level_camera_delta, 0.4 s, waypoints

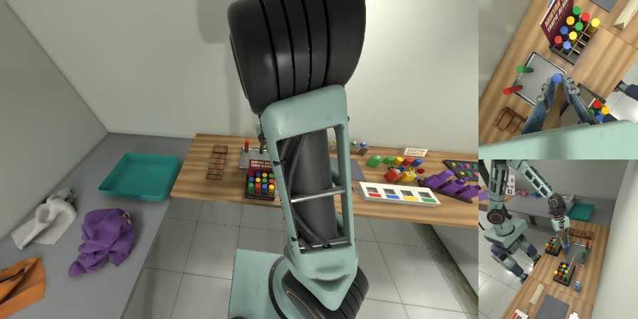R 151 528 504, 23 95 22, 66 1 -75, 21. Base. Camera 679, 0 76 65, 100 0 0

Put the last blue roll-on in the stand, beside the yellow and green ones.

R640507485500500498494 B500500500
